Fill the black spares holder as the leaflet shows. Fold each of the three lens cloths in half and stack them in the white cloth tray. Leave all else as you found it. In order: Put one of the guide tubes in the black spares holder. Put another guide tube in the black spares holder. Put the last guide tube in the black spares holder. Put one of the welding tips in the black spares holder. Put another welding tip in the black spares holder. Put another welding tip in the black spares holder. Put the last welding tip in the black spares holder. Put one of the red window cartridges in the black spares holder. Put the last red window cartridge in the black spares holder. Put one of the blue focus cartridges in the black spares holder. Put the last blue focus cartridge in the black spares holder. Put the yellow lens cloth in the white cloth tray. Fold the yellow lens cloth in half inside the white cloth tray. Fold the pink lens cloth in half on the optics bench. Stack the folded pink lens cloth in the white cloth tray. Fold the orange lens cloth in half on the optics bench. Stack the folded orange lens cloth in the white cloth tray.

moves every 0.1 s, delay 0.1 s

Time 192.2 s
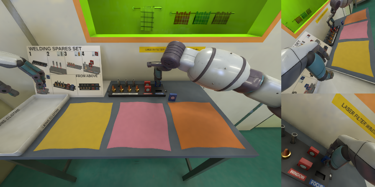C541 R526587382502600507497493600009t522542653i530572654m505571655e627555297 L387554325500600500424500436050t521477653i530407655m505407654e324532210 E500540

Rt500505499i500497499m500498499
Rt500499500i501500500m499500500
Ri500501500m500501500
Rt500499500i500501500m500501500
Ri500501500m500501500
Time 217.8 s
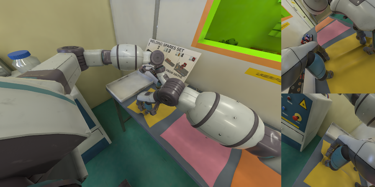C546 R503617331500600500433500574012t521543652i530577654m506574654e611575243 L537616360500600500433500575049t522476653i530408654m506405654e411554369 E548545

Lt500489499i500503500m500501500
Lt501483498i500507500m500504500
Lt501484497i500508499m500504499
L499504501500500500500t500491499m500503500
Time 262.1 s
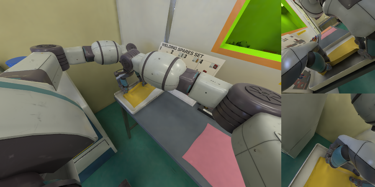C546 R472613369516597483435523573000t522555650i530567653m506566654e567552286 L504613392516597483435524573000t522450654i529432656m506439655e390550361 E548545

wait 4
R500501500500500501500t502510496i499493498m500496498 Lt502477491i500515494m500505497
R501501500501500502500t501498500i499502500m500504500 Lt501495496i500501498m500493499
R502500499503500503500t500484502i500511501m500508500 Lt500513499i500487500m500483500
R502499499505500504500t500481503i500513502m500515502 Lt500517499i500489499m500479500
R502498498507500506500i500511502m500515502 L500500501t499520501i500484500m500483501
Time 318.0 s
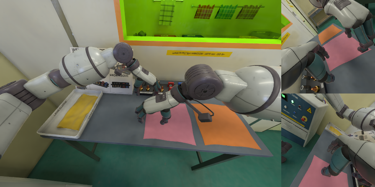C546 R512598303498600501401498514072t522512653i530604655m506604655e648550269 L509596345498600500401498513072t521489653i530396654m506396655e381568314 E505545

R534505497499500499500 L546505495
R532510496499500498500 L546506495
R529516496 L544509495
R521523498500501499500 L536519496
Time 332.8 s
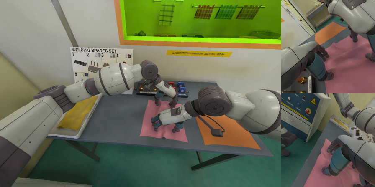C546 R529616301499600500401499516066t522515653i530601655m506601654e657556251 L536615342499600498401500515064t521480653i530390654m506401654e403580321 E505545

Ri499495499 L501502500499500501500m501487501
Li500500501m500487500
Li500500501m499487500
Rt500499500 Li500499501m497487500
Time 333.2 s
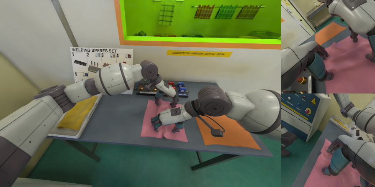C546 R529617301500600500401500516064t522515653i529599654m506602654e657556251 L536615342499600497401500515070t521480653i530386654m508391655e403580321 E505545

Ri500499500 Lt501500500i500497500m496487499
Ri501500500 Li500496500m496487499
Ri501501501 Li500496500m498487499
Lm501487498
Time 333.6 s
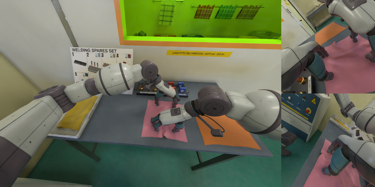C546 R529617301500600500401500515064t522515653i529598654m506602654e657556251 L536615341499600497401499515078t521480653i530383655m504378654e403580321 E505545

Ri500502501m500499501 Li501497500m504487498
Li501496500m506487498
Ri501503500 Lm502495500
R500502500i500507500m500507500 Li499496499m499498501
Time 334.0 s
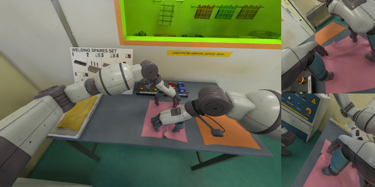C546 R529616301500600500401500515064t522515653i530598655m506601655e657556251 L536615342499600497401499515085t522479653i531379655m508367652e403580321 E505545

Ri500511500m500513501 Li499494499m497500502
Ri499505501
Ri499502501m500513501 Li500496499
Ri500501500m500513500 Li500495498m498499500
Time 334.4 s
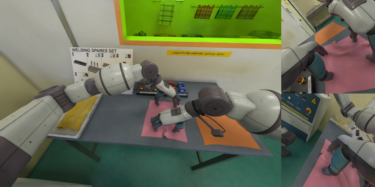C546 R529616301500600501401500516072t522515653i529607655m506607655e657556251 L536615341499600497401499515090t522479653i530372654m507366654e403580321 E505545

Ri500504500m500513500 Lm497498500
Rm500513500 Lm497497500
Rm500513499 Li500499500m497497500
Rm500512499 Li500501501m498496500
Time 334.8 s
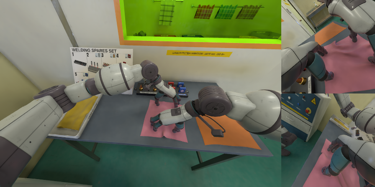C546 R529616301500600501401500516077t521514653i529610656m506615655e657556251 L536615341499600497401500516092t522479653i530367652m505366654e403580321 E505545

Ri500502501m500510500 Li500500501
Lm499497499
Ri501502500m500507500 Lm500497498
Ri501504500 Lm501498498
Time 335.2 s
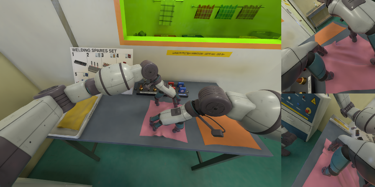C546 R529616301500600501401500516083t521514653i529613656m506622655e657556251 L536615341499600497401500516093t522479653i530367652m505365655e403580321 E505545

Ri501504500m500506500
Lm501500500
Ri500505499
Ri500505499 Lm500501501
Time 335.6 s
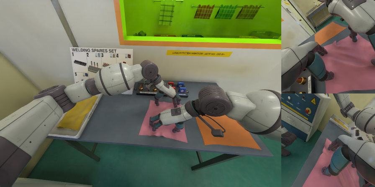C546 R529616301500600501401499516085t521515653i529617656m506624655e657556251 L536615341499600497401499515093t522479653i530367652m506364653e403580321 E505545

R499501500 L500500500m499502502
R499497500i500502500 L500496500m498502503
R499494500i500502500 L500493501m498503503
R499491500i500502500 L500491501m499501500
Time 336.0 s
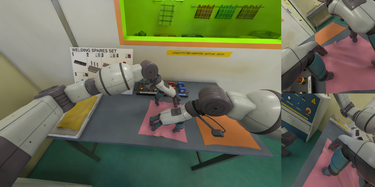C546 R529616301500600500401500516089t521514653i529622655m505626655e657556251 L536615341499600497401499515092t522479653i530367653m506366655e403580321 E505545

R500491500i500504499 L500491500m501499499
R500491500i500505499 L500492500m501498498
hold
L500499500
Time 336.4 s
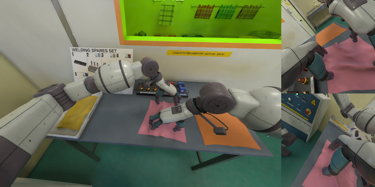C546 R529613301500600500401500515092t521514653i529627655m506628655e657555251 L536611341499600497401499515092t522480653i530367653m506366655e403578321 E505545

hold
R500500500 L500500500t501487501i500499500m500512502
Lt500489501i500502501m500513502
Lt500488501m500513502
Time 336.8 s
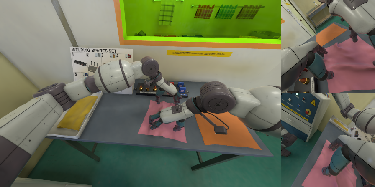C546 R529612301500600500401500515092t521514653i529626655m506628655e657554251 L536611341498600497401499515084t522474654i530367652m506372655e403578321 E505545

Lt501487500i500503501m500513501
Lt502486499i501500500m500510500
Li500498499m500507499
Lt501494499i500496499m500504499
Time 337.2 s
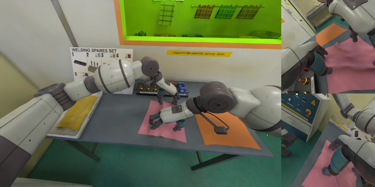C546 R529612301500600500401500515092t521514653i529626655m506628655e657554251 L536611342498600497401499515056t524457653i531372654m506388656e403578322 E505545

Lm500504498
hold
Li500502500
Li500504501
Li500505501
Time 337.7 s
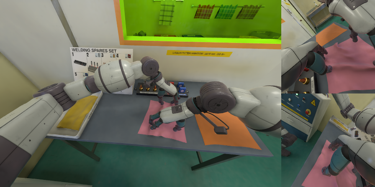C546 R529612301500600500401500515092t521514653i529626655m506628655e657554251 L536611342498600497401499515052t524454653i530371653m506392654e403578322 E505545

Li500507502
Rt501505500i501505498m500493500
Rt502516500m500487501 Li500505501
Rt501515501i501506498m500487501
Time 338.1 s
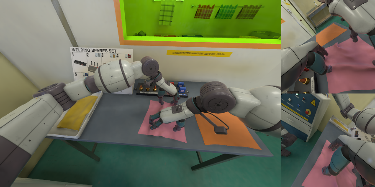C546 R529612301500600500401500515088t522517653i530627655m506624655e657554251 L536611342498600497401499515049t524454653i530378655m506392654e403578322 E505545

Rt501514500m500488500 Li500502500
Rt501513500m500492499 Li500503500
Rt502514499i500501500 Lt500501500
Rt502513499 Li500503500
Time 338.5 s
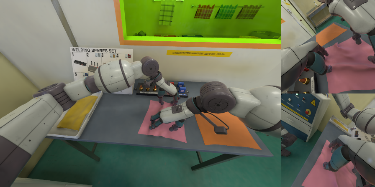C546 R529612301500600500401500515065t524536653i530632653m506610655e657554251 L536611342498600497401499515047t524454653i530382655m506392654e403578321 E505545

Ri500498501m500499500 Li500503500
Ri500497501 Li500503500
Rt500501500i500498501 Li500503500
Ri500502499 Li500503500
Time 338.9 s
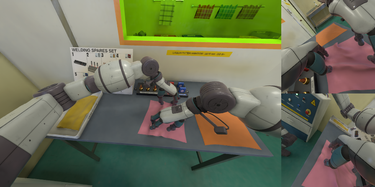C546 R529612301500600500401500515052t525546652i530628654m506609655e657554251 L536611342498600497401499515046t524455653i530385655m506392654e403578321 E505545

Li500503500
Ri500499500 Li500503499
Ri500495501 Li500503499
Rt499490500i500496501m500490500 Li500503499
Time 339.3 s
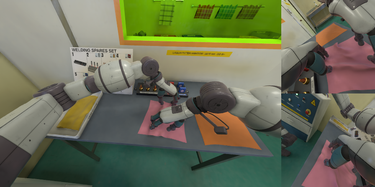C546 R529612301500600500401500515052t525546653i530629653m506609655e657554251 L536611342498600497401499515044t524455653i530390655m506392654e403578321 E505545

Rt499486501i500487503m499494502
Rt499485501i501487502m498494502
Rt498484501i502487502m499494502
Rt498484500i501487501m500494502
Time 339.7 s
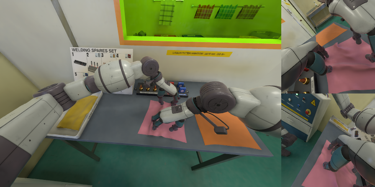C546 R529612301500600500401500515056t524532654i531615656m504601656e657554251 L536611342498600497401499515043t524455653i530392654m506392654e403578321 E505545

Rt498484500i500488501m500494502
Rt498488500i500489501m500493501
Ri500490501m500491500
Ri500491500m501490499
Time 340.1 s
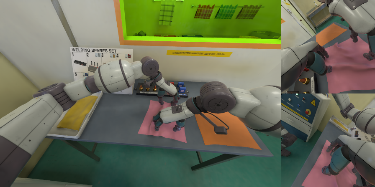C546 R529612301500600500401500515061t521513654i532599658m504591658e657554251 L536611342498600497401499515043t524455653i530392654m506392654e403578321 E505545

Ri499490500m501490499
Ri499490499m501490498
Ri499491499m500490498
Ri500491499m500491498
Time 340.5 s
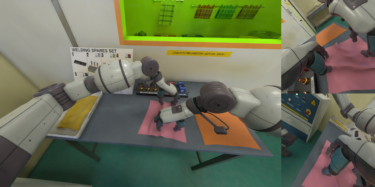C546 R529612301500600500401500515051t521512654i531588657m506580657e657554251 L536611342498600497401499515043t524455653i530392654m506392654e403578321 E505545

Ri500492499m500492498 Lt500498500i500506500m500506500
Ri500492499
Ri499492499
Ri499492499
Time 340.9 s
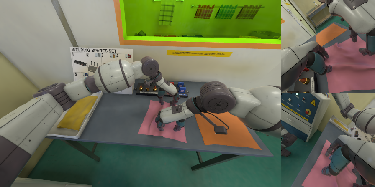C546 R529612301500600500401500515041t521512654i530578656m506571655e657554251 L536611342498600497401499515036t524453653i530397654m506397654e403578321 E505545

Ri500493499
Ri500496499
hold
Lt500501500
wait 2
R501500500 L502500499
R503499499 L505499498500501500500
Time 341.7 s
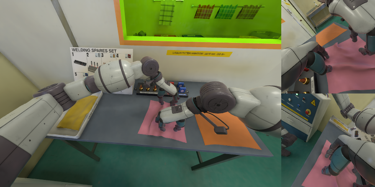C546 R529612301500600500401500515037t521512654i530570655m506570655e657554251 L536611342498600497401499515036t524454653i530398654m506398654e403578321 E505545

R506499498 L509499497501502500500
R508499496500501500500 L513499496501503500500
R511499495 L518499494501504500500
R512498495500502501500 L521498492501504500500
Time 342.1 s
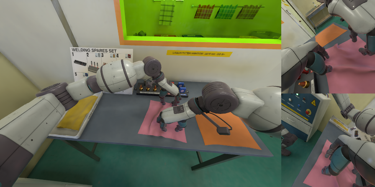C546 R531612300500600500401500516037t521512654i530570655m506570655e658554249 L539611340498600498402499517036t524454653i530398654m506398654e406578322 E505545

R514498495 L523497491501504500500
R515499494500502500500 L524498491501505499500
R514502495 L524500492501505499500
R512506496500501500500 L522503493501504500500
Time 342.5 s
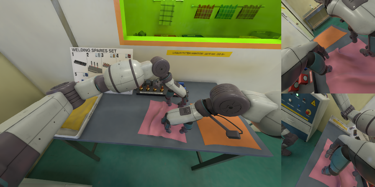C546 R536611298499600500402499518037t521512654i530570655m506570655e661552241 L548610337499600499403499524036t524454653i530398654m506398654e415578325 E505545

R509508498 L517506494501504500500e517499504
R506508499500501500500 L512509496
R503506499500501500500 L506509498500502499500
R501505499 L503507500500502499500
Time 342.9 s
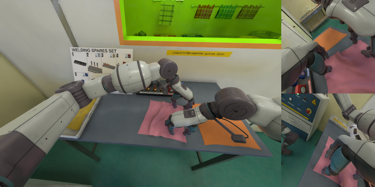C546 R540614297499600500402499519037t521512654i530570655m506570655e662551236 L555612335498600500404498529036t524454653i530398654m506398654e422578326 E505545

R501502500
hold
hold
hold
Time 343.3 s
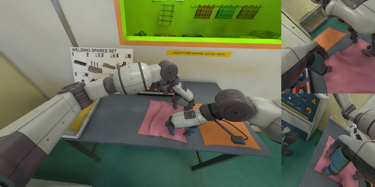C546 R540615296499600500402499520037t521512654i530570655m506570655e663552235 L556614335499600500405499530036t524454653i530398654m506398654e423580326 E505545

R499501500 L500501500
R498502500 L500502500
R497503500 L500504500
R498503501 L500503500
R499503500 L500503500
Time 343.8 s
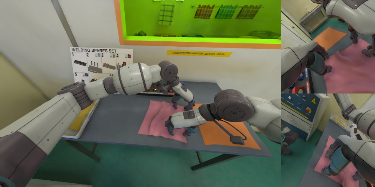C546 R540616297499600500402499520037t521512654i530570655m506570655e663552236 L556614335499600500405499530036t524454653i530398654m506398654e422580326 E505545

R500502500 L500502500
L500503500
R500502500
L499502500t500498500
